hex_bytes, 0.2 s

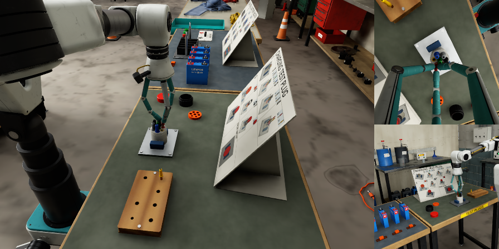R -77 447 650, 0 100 0, -41 0 91, 7, tips 0 -11 199, 8 4 199, -9 4 199. Base. Camera 545, 0 59 81, 100 0 0

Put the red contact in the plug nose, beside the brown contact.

86F6FA7CD7F8805800F0E8007E480480E809801800800800800800800
